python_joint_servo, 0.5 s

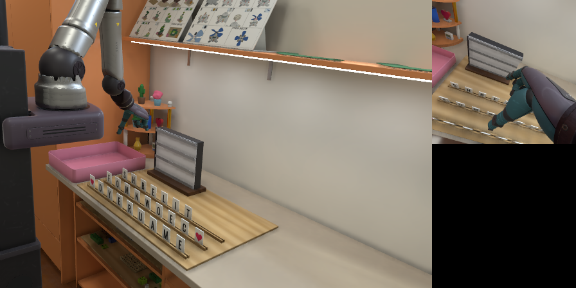R joints -32 37 0 136 15 -35 25, 395 206 319, 3 30 -95, 100 -4 2, 72, tips 15 -12 123, 15 106 124, 6 43 74, -10 40 66, -21 39 60. Torso joints 963. Base. Camera -298 -1041 696, 64 71 -28, 75 -65 8
arm.servo_j([-0.551, 0.643, 0.002, 2.379, 0.255, -0.606, 0.432])
arm.gripper.move(0.072)
arm.move_thumb(0.015, -0.012, 0.123)
arm.move_index(0.015, 0.106, 0.124)
arm.move_middle(0.006, 0.043, 0.074)
arm.move_ring(-0.010, 0.040, 0.066)
arm.move_little(-0.021, 0.039, 0.060)
torso.move(0.963)
base.move(0.000, 0.000, 0.000)

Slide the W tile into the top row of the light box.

arm.servo_j([-0.568, 0.681, -0.038, 2.407, 0.348, -0.709, 0.349])
arm.move_index(0.016, 0.106, 0.124)
